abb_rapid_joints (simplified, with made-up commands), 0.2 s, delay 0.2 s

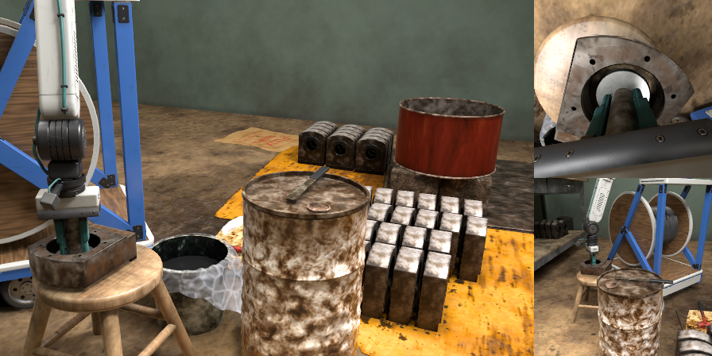R joints 102 94 66 0 20 0, 112 -627 333, 0 0 -100, -98 20 0, 30. Camera 68 -1653 807, 39 86 -32, 91 -41 2
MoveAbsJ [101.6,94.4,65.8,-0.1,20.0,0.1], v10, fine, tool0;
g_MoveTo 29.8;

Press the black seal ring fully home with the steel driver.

MoveAbsJ [101.6,94.1,66.2,0.0,19.8,0.0], v20, fine, tool0;
g_MoveTo 19.6;
